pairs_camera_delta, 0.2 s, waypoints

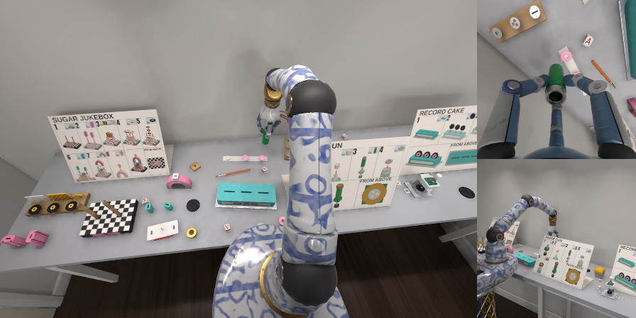R 127 -120 877, -1 62 79, -89 36 -29, 24, tips 0 -21 146, 17 10 146, -17 10 146. Base. Camera 779, 0 -61 -79

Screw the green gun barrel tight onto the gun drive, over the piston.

position x=+0 y=+0 z=+0 rotation rx=+0.0 ry=-0.1 rz=-0.1 grip=-15 thumb thumb_x=+0 thumb_y=+18 thumb_z=-9 index index_x=-21 index_y=-12 index_z=-13 middle middle_x=+22 middle_y=-14 middle_z=-14 | base forward=-1 left=-5 turn_left=+0.1
